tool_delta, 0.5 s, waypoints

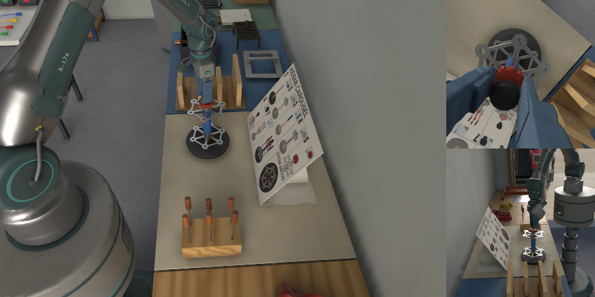R -66 701 858, -2 100 1, -38 -1 93, 32. Base. Camera 944, 0 75 66, 100 -1 0

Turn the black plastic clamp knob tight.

R494500500501499527468 B500500500
